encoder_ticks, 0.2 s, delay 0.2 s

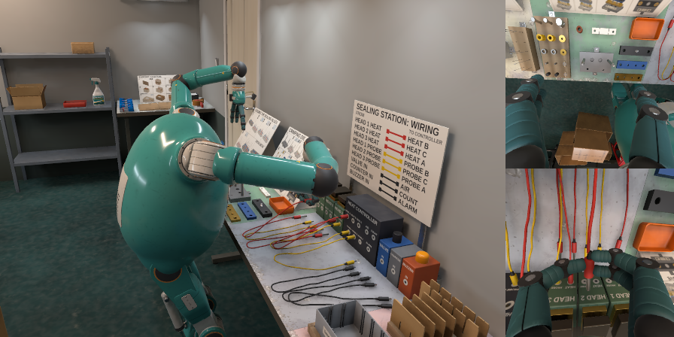R joints 83 49 -65 106 86 -86 -25, 441 -77 120, 0 13 -99, -14 98 13, 6, tips 0 -13 128, 12 10 130, -12 10 130. L joints 94 110 -53 124 -59 103 -46, 300 360 337, 0 0 -100, 0 -100 0, 126, tips 0 75 145, 12 -74 147, -12 -74 147. Torso joints 468. Base. Camera -164 -1268 733, 29 89 -34, 95 -31 1
2998,2605,1312,3252,3032,1074,1764,6,0,-13,128,12,10,130,-12,10,130,3117,3295,1448,3459,1382,3218,1520,126,0,75,145,12,-74,147,-12,-74,147,468,0,0,2048

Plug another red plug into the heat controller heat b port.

2945,2742,1343,3250,3070,1114,1667,0,0,2,118,12,-4,122,-12,-4,122,3118,3295,1449,3460,1382,3219,1520,126,0,75,145,12,-74,147,-12,-74,147,468,0,0,2048
